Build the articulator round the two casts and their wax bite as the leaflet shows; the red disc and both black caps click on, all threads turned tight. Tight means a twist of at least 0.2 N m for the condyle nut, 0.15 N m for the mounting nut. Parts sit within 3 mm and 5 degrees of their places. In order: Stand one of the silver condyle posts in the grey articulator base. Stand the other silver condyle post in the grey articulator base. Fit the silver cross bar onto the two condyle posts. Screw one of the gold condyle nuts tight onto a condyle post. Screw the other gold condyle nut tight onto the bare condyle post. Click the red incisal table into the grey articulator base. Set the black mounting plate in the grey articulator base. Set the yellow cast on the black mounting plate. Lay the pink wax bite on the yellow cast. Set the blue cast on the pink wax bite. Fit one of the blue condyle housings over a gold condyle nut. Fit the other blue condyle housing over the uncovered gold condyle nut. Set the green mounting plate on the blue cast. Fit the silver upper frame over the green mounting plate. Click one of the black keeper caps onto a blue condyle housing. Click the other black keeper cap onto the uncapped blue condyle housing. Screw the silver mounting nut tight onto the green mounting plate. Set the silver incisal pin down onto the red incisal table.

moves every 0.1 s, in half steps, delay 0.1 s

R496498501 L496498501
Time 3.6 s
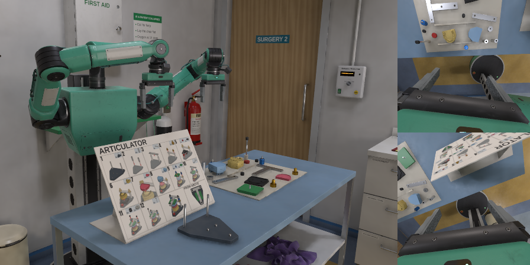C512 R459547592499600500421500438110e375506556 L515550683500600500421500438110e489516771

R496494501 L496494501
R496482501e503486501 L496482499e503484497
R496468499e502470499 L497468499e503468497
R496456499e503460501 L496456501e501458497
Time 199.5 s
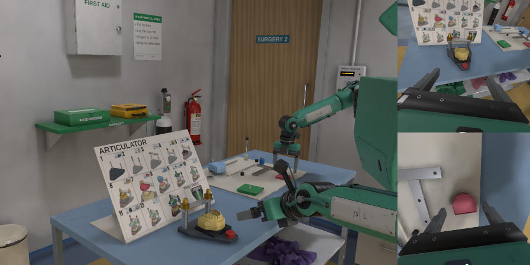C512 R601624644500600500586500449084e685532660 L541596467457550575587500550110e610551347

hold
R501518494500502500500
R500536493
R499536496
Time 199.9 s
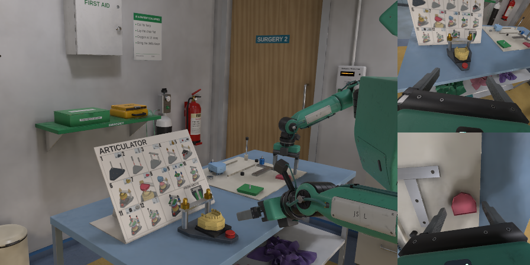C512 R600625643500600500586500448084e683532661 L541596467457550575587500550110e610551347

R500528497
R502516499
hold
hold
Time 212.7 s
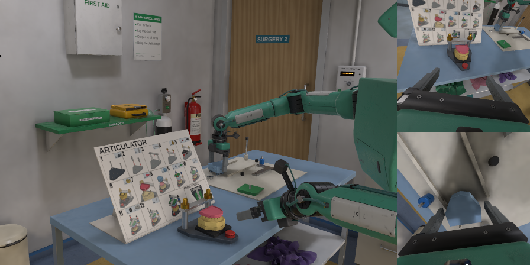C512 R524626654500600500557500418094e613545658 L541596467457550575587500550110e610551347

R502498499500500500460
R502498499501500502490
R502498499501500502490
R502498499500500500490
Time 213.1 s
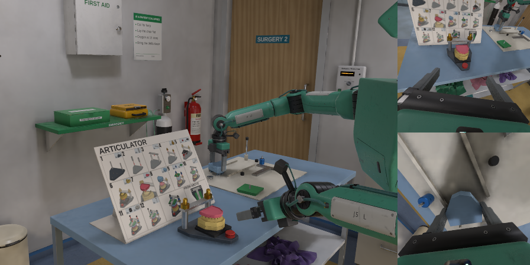C512 R524627654500600500557500418075e613545658 L541596467457550575587500550110e610551347

hold
hold
hold
hold
R503470498
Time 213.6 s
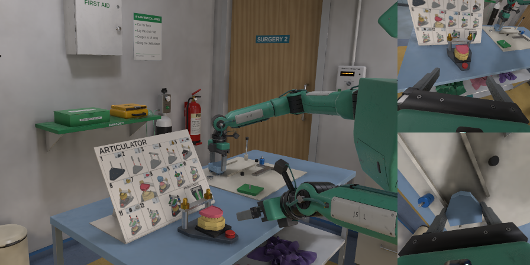C512 R524627654500600500557500418075e613545658 L541596467457550575587500550110e610551347

R505442489500504500500
R506432464500510500500
R508438435500516500500
R510450414500522500500e494482499
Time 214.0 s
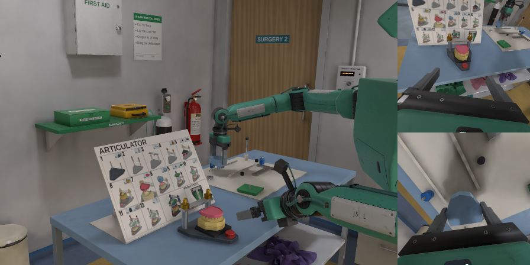C512 R525616648500600500553500415075e615542659 L541596467457550575587500550110e610551347

R512464403500524500500e490484497
R509470400500524500500
R508470398500526500500
R505470398500526500500
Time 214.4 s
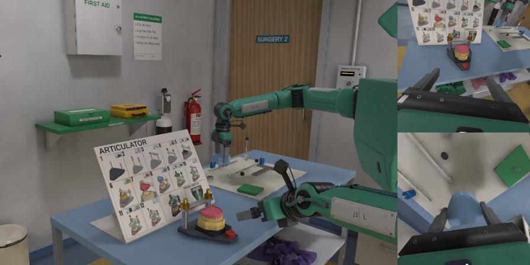C512 R526608628500600500536501407075e614539658 L541597467457550575587500550110e610551347

R505470398499526498500
R504470399499526498500
R501470398498526501500e451486476
R501470398498526501500
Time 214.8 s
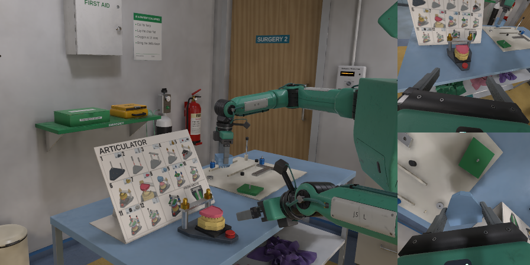C512 R527603608500600500519500402075e606538655 L541596467457550575587500550110e610551347

R499468400500526500500
R499470400500526500500
R497474399500526500500
R494482399500526500500
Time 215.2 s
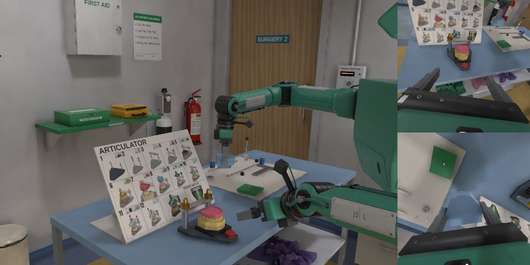C512 R526597583500600500496500400075e595536648 L541596466457550575587500550110e610552347

R493488397498526501500
R491490398498526501500e435498441
R489492399500528500500e433496435
R488494398500528500500e436496428
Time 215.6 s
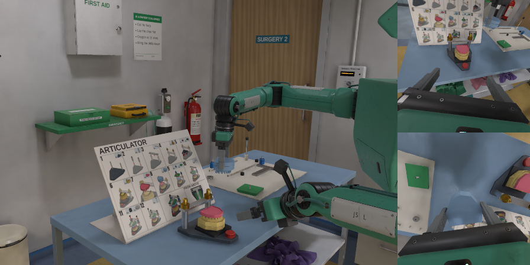C512 R524595563500600500479500402075e581535637 L541596466457550575587500550110e610551347

R485496397498526501500e439498425 Le496502501
R484498398498526501500e443502420
R482500400500526500500e446506418
R482508402500526500500e449508416
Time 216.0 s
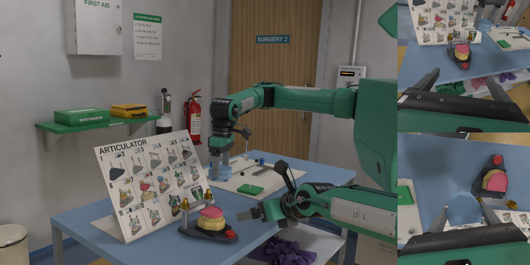C512 R520594537500600501456501410075e567535620 L541597466457550575587500550110e610551347

R481516405498526501500e456510411
R482522410498524501500
R483524421498522501500
R489530447498514501500
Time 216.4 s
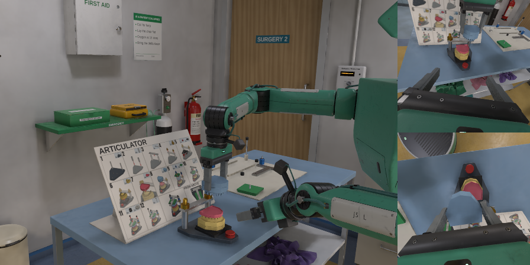C512 R515599516501600500440501420075e558537601 L541597466457550575587500550110e610551347

R495530472500508503500
R500518493
R501504502
hold
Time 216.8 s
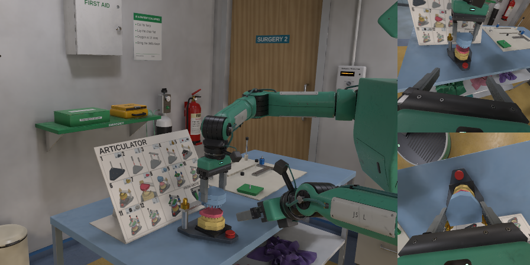C512 R514604510500600500435500424075e555540593 L541597466457550575587500550110e610551347

hold
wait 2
R503496505
hold
hold
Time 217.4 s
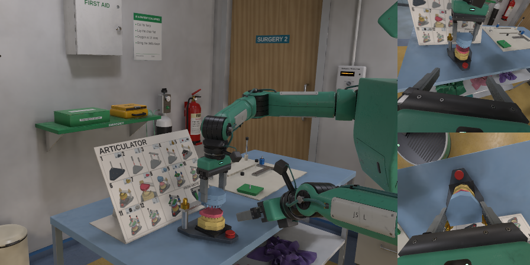C512 R514605510500600500435500424075e555540593 L541597466457550575587500550110e610551347

R502496503
hold
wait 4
R501510502
R501524502500498500500
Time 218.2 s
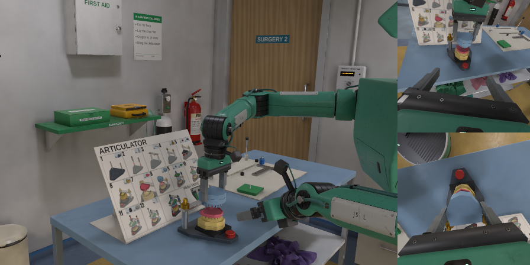C512 R514604511500600500435500424075e555540594 L541597466457550575587500550110e610551347

R504526502
R504518502
R503508500
hold
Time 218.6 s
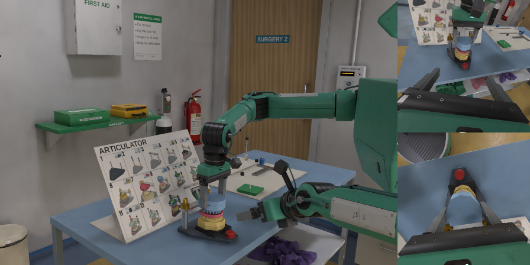C512 R514609511500600500436500423075e555543593 L541597466457550575587500550110e610551347

hold
hold
R502498503500500500513
hold
hold
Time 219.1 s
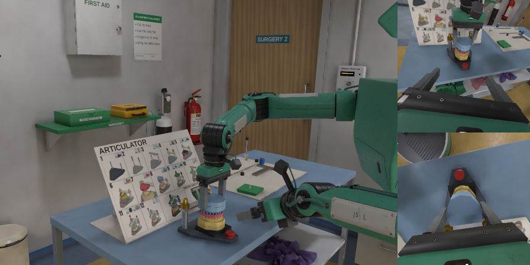C512 R514610511500600500436500423076e555543593 L541597466457550575587500550110e610551347

hold
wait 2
R503470500
R505444507500498500460
R516444536500490500460
